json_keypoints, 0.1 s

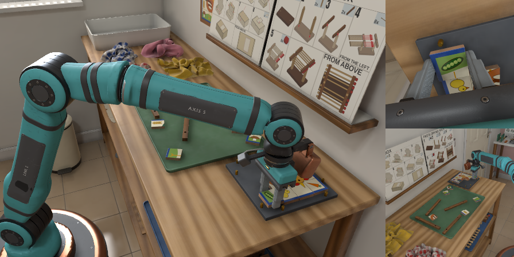R 600 -584 37, 0 0 -100, 28 96 0, 48. Camera 69 -945 646, 51 67 -55, 80 -61 0
{"arm": {"points": [600.3, -584.7, 157.3, 590.9, -616.9, 37.2, 610.0, -552.1, 37.4]}}

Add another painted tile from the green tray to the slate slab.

{"arm": {"points": [601.5, -584.7, 148.7, 592.4, -615.9, 28.6, 610.9, -553.0, 28.8]}}
